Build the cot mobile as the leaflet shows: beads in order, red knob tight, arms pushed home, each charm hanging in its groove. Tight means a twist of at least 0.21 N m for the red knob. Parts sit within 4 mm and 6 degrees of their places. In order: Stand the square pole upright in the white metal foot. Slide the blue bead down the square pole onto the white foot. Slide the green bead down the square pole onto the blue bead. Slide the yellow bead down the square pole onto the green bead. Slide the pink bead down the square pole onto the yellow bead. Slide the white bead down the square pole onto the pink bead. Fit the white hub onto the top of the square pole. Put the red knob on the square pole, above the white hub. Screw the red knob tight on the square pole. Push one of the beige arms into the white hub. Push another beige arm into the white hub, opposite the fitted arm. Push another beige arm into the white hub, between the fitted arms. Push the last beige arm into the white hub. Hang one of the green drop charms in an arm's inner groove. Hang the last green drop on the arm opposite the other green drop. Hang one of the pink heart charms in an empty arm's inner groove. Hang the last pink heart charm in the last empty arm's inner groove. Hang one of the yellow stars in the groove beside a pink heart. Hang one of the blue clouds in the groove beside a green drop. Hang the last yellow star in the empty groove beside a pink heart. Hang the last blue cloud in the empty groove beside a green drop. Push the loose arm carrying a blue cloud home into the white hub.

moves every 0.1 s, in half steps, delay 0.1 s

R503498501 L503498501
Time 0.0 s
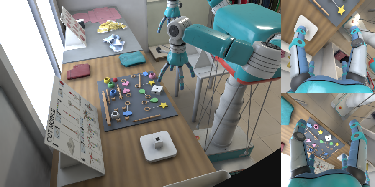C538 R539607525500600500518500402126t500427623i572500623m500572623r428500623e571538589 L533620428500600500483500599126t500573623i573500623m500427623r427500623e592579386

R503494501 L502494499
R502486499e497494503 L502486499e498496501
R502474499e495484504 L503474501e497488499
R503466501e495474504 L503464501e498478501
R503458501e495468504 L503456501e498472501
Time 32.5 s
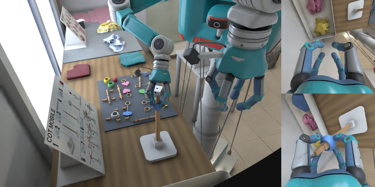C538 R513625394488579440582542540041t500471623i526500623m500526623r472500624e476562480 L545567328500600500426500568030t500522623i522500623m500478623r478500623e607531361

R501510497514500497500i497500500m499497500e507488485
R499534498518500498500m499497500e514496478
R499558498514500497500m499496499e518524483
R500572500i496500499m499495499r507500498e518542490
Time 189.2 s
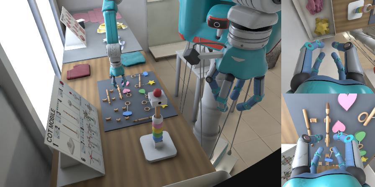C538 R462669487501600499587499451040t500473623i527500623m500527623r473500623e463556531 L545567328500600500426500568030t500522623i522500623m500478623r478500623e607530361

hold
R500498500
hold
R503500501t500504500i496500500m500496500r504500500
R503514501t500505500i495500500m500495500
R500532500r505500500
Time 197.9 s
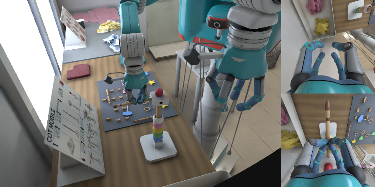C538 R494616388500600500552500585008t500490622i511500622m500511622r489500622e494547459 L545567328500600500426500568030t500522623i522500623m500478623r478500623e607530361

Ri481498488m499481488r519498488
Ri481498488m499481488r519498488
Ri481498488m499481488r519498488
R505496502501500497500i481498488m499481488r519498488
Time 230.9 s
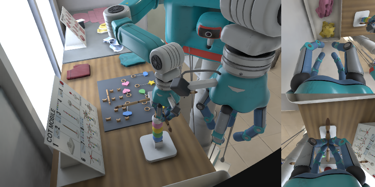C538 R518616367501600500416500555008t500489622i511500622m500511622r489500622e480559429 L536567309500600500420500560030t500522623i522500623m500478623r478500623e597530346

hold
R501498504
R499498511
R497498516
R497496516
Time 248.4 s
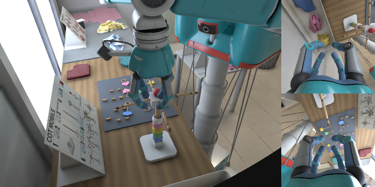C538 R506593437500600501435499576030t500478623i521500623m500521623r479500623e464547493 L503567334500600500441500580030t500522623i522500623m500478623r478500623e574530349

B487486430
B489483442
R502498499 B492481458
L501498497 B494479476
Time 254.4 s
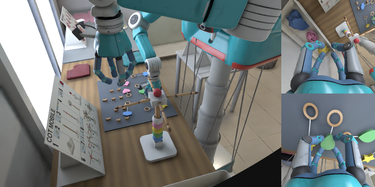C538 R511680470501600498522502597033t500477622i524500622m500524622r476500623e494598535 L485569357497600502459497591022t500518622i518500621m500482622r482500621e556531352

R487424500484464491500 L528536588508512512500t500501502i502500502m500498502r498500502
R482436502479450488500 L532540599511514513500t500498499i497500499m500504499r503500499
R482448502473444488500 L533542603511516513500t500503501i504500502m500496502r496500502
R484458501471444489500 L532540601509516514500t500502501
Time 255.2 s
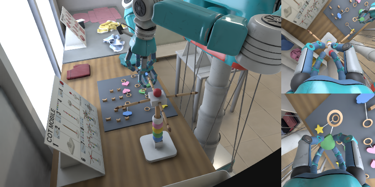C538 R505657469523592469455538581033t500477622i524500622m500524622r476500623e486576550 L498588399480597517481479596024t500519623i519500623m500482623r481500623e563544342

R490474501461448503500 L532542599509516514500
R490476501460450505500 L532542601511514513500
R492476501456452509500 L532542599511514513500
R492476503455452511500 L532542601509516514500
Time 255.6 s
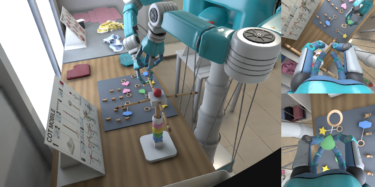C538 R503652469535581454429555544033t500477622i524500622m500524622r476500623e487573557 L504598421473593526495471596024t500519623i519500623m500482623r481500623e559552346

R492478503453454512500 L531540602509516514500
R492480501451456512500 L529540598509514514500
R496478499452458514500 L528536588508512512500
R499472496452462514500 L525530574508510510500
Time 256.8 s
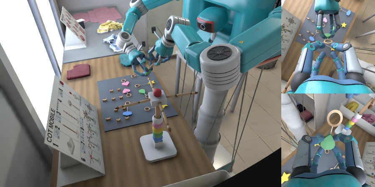C538 R503635465556552435417541462033t500477622i524500622m500524622r476500623e496582565 L514612454465584541516462591024t500519623i519500623m500482623r481500623e551569362

Ri489498495r512498495
Ri489498496r512498496
Ri489498496r512498496 L499502504498500501500
Ri489498496r512498495 L495512510495498504500
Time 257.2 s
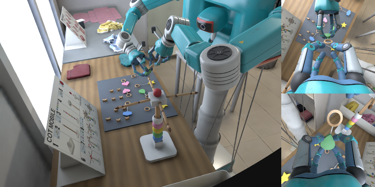C538 R503635465556552435417541462033t500477622i525500622m500524622r476500623e496582565 L514612454465585541516462591024t500519623i519500623m500482623r481500623e551569362

Ri489498496m500490497r512498495 L493522515494496506500
Ri489498496r512498495 L493526517494496506500
Ri489498496r512498495 L492522513
Ri489498496r512498495 L495516510499500503500
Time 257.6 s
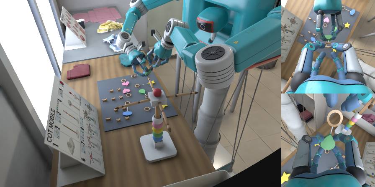C538 R503635465556552435417541462033t500477622i525500622m500524622r476500623e496582565 L512617457461585536515467593024t500519623i519500623m500482623r481500623e549571366

Ri489498496m500490496r512498495 L496510506
Ri489498496r512498495
Ri489498496r512498495
Ri489498496r512498495
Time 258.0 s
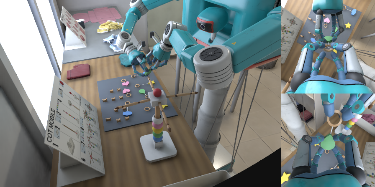C538 R503635465556552435417541462033t500477622i525500622m500524622r476500622e496582565 L511619458461585536515467593024t500519623i519500623m500482623r481500623e549573368

Ri489498496r512498495
Ri489498496r512498495 Lt500495500i495500500m500504500r505500500
Ri489498496r512498495
Ri489498496r512498495 Lt500495500i495500500m500504500r505500500
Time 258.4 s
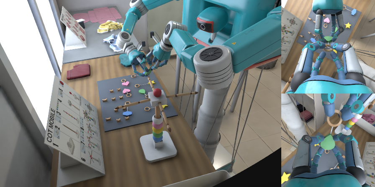C538 R503635465556552435417541462033t500477622i525500622m500524622r476500622e496582565 L511619458461585536515467593021t500517623i517500623m500483623r483500623e549573368

Ri489498496r512498495 Lt500495500i495500500m500505500r505500500
Ri489498496r512498495 Lt500499500i499500500m500501500r501500500
Ri489498496r512498495 Lt500496498i493500497m500506498r507500497
Ri488498496r512498495 Lt500494497i491500496m500508496r509500496
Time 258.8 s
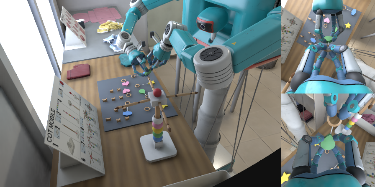C538 R503635465556552435417541462033t500477622i525500622m500524622r476500622e496582565 L511619458461585536515467593012t500512623i513500623m500487623r487500623e549573368

Ri488498496r512498495 Li491500496m500508496r509500496
Ri488498495r512498495 Li495500498m500505498r505500498
Ri488498495r512498495
Ri488498495r512498495 Lr505500497
Ri488498495r512498495 Li495500497
Ri488498495r512498495
Rt500504499i494499498m500495498r506499498
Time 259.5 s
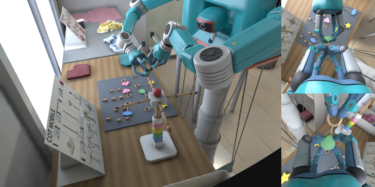C538 R503635465556552435417541462033t500477622i525500622m500524622r476500622e496582565 L511619458461585536515467593007t500510622i509500622m500490622r490500622e549573368

Rt500501500i499500500m500499500r501500500
Rt500498500i501500500m500501500r499500500 Lm500505497r506500497
Rt500497500i503500500m500503500r497500500
Rt500496500i504500500m500504500r496500500
Rt500494500i506500500m500506500r494500500
Rt500494500
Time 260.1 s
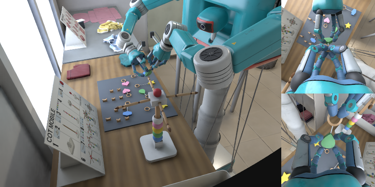C538 R503635465556552435417541462041t500473623i528500623m500527623r472500623e496582565 L511619458461585536515467593006t500510622i510500622m500490621r490500622e549573368

Rm500504500r496500500
Rt500497500
hold
hold
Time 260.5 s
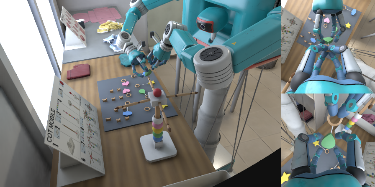C538 R503635465556552435417541462051t500468623i532500623m500532623r468500623e496582565 L511619458461585536515467593006t500510622i510500622m500490621r490500622e549573368

hold
R496492506
R485484518
R477484531506502504500 L498490494499498498500
R473496543515506507500 L492478484501494496500
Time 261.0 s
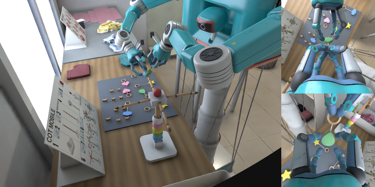C538 R501633468555553435417541462052t500467623i532500623m500532623r468500623e496581566 L511619458461585536515467593006t500510622i510500622m500490621r490500622e549573368

R478520541528508514500 L483462470504488492500
R490552531539512521500 L476446453504482488500
R496574525546516524500e477472482 L467430440506476485500
R498586526551518527500e472480467 L461422431505472484500t500495498m500504499
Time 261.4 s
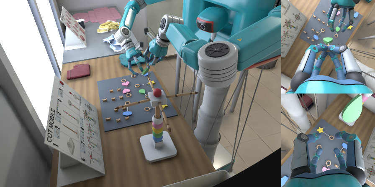C538 R496642476543573447410538479052t500467623i533500623m500532623r468500623e494574568 L506610449463587534502464593006t500510622i510500622m500490621r490500622e549568364

R500588530555520530500e476500460 L458420426506472481500
R499586534553522532500 L456426420506472481500
R498578537549520532500 L453440412505470484500
R497564539544518529500 L449458406505470484500t500497498i495501498m500504498r505501498
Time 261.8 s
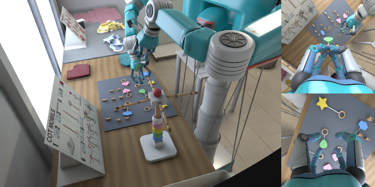C538 R496662483518595476402520504052t500467623i533500623m500532623r468500623e489574560 L496594432468590531477461589006t500509622i510500622m500490622r490500622e552558356

R495548535536516524500 L445480402504470482500i496501498m500503498r504501498
R496530527524512519500 L443498401502468482500i497501499r503501499
R498516520513508513500 L445516402503468484500m500502499
L449536407503468484500i496501498m500503498r505501498
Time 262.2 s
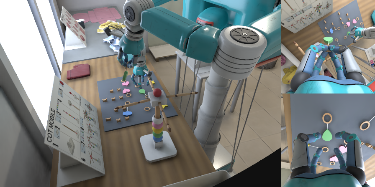C538 R494672490501600498402501517052t500467623i533500623m500532623r468500623e489581554 L484591410474593527451464579006t500509622i510500622m500490622r490500622e554554352

R503500503503500501500 L454556414501468485500m500504498
R502498499 L457572424501468485500
L462574433502470487500
L467566440501474489500i495500498
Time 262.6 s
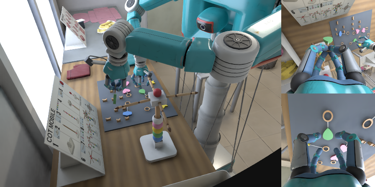C538 R494673491500600499402500518052t500467623i533500623m500532623r468500623e489581554 L473605392480595523429470564006t500510622i510500622m500490622r490500622e553557355

L476552453499480492500
L485536467498486494500
L492518482499492498500
L496504493500496500500
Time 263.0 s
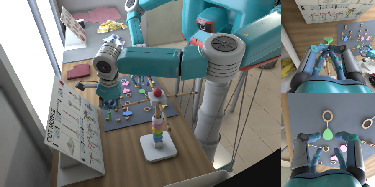C538 R494673491500600499402500518052t500467623i533500623m500532623r468500623e489581554 L468616382483596521420474554006t500510622i509500622m500490622r490500622e549561361

L500498500
hold
hold
R503514501 L514496497501496502500i496500498m500503499
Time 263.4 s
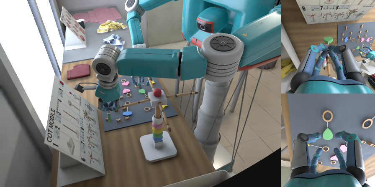C538 R494673491500600499402500518052t500467623i533500623m500532623r468500623e489581554 L468616382483596521419474553006t500510622i509500622m500490622r490500622e549562362

R503534501499500498500 L527494497499494503500
R504546501 L539492503496496499500
R503548501 L546492512492496494500
R501540502 L549494515489498491500
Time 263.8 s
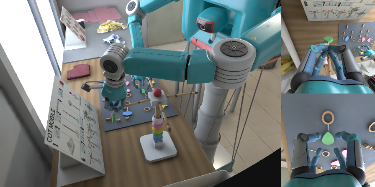C538 R495681491501600499402501518052t500467623i533500623m500532623r468500623e491585552 L474616382482597518418475551007t500510622i509500622m500489622r490500622e553562355

R501528502 L551494519487500487500i497500498
R503514501 L551494519487498486500
L551494519487498486500
L548492517487500487500
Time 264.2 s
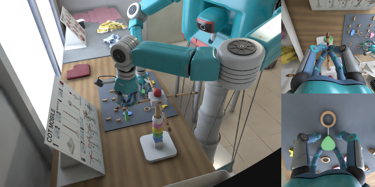C538 R494686491501600499402501518052t500467623i532500623m500532623r467500623e492589550 L485615386491599508415488551007t500510622i510500622m500489622r490500622e556560351

Rm500501501 L546494516488500489500
Ri501500501r500500501 L536496513491500492500
L524496509
L512496504
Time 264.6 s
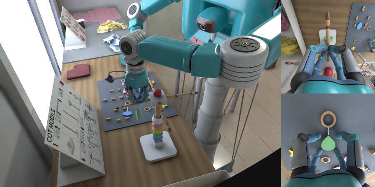C538 R495686491501600499402501518052t500467623i533500623m500532623r467500623e492589550 L494615388497600500415497552007t500510622i510500622m500489622r490500622e557558350

L505498502
hold
hold
hold
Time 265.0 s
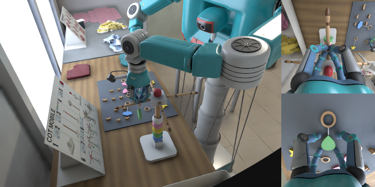C538 R495686491501600499402501518052t500467623i533500623m500532623r468500623e492589550 L495615389497600500415498552007t500510622i510500622m500489622r490500622e557558349

hold
Rr499500500 L500498500
hold
Rm500501500
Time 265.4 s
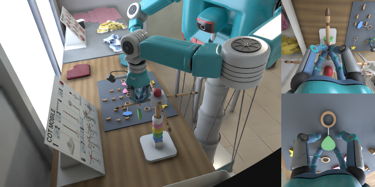C538 R495686491501600499402501518052t500467623i533500623m500532623r467500623e492589550 L495615388497600500415498552007t500510622i510500622m500489622r490500622e557558349

hold
Rr499500499
Rm500502500 L501496502
Rt500508500i491500500m500492500r509500500 Lt500498499i498500499m500502499r503500498
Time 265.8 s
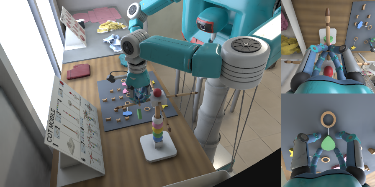C538 R495686491501600499402501518052t500467623i532500623m500533623r467500623e492589550 L495615388497600500415498552007t500510622i510500622m500489622r490500622e557558349

Rt500511500i488500500m500488500r511500500 Lt500500499i499500500m500501500r501500500
Rt500511500i487500500r511500500 Lt500502500i502500500m500498500r498500500
Rt500501500i497500499m500498499r502500499 Lt500503500i503500500m500497500r497500500
Rt500503498i493500497m500494497r506500497 Lt500504500i504500500m500496500r496500500
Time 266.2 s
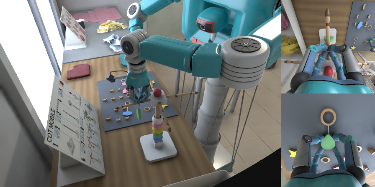C538 R494686491501600499402501518036t500476623i525500624m500525624r475500623e492589550 L494615389497600500415498552009t500511622i511500622m500488622r489500623e557558349

Rt500507497i488500495m500488495r511500496 Lt500506500i506500500m500494500r494500500
Rt500509496i487500494m500487495r513500495 Li505500501m500495501r494500501
Rt500508497i488500495r512500496 Lt500504501i504500501
Ri488500495m500489496 Li503500501m500498501
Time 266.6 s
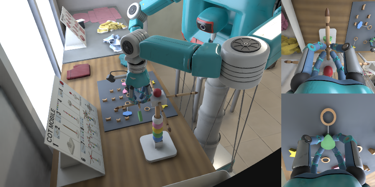C538 R495686491501600499402501518034t500477622i524500623m500524622r476500622e492589550 L494615389497600500415498552020t500517622i516500622m500483623r483500623e557558349

hold
Lm500499500
hold
hold
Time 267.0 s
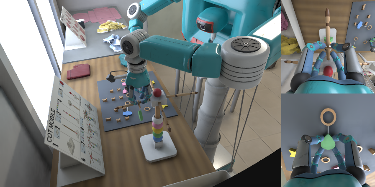C538 R495686491501600499402501518034t500477622i524500622m500524622r476500622e492589550 L494615389497600500415498552023t500519623i518500623m500482623r482500623e557558349

hold
R500478500 L502480499
R501456497497498499500 L503462503
R501432491489498493500 L507452521503510503500
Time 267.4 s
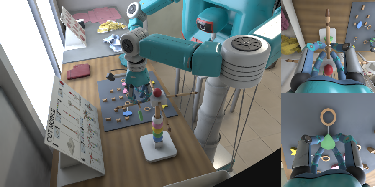C538 R494683491501600499402501518034t500477622i524500622m500524622r476500622e492589551 L494612388497600500415497552024t500519623i518500623m500482623r482500623e557558349

R505418484480498484500 L515456544505520509500
R509416471465496472500 L521474567509532514500
R512420460454494463500 L527498586510542518500
R510426454448494459500 L532510601512550521500
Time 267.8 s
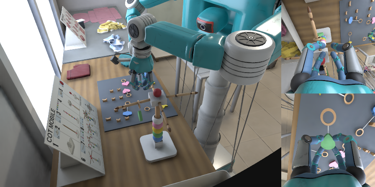C538 R496666486517596479403520513034t500477622i524500622m500524622r476500622e490578558 L498606400490599507426488567024t500519623i518500623m500482623r482500623e557555348

R509430452448494459500 L534512607512552523500
R511432452448494459500 L535512608512552523500
R513430451448494461500 L533512609509552526500
R517426452457496466500 L534514611508552529500
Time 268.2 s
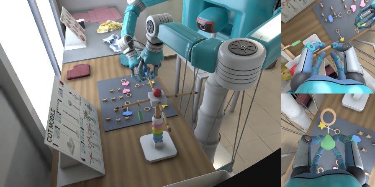C538 R499651474545572447414550495034t500477622i524500622m500524622r476500622e492577564 L505608423478595521461472588024t500519623i518500623m500482623r482500623e556560351

R522426459469496477500 L533512609506550530500
R521442469483498487500 L531510595505544528500
R516460480 L528508581507538525500
R509480490497500499500 L521506561505528520500
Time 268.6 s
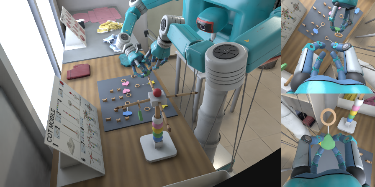C538 R503637466556553436422560482034t500477622i524500622m500524622r476500622e495581564 L511611446468588535502464593024t500519623i518500623m500482623r482500623e552566358

R504492499 L513502538502518512500
L506500519
L503498508501502502500
Rt500508497i488499496r511499496
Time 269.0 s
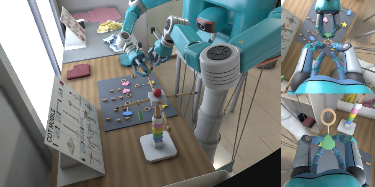C538 R503635465556552435422560482034t500477622i524500622m500524622r476500622e494581564 L513612454466585540515463592024t500519623i518500623m500482623r482500623e550569362

L502498499
Ri488499496r511499496
Ri488499496r511499496
Ri488499496r511499496 L499504503
Ri488499496r511499496 L496514506501500502500
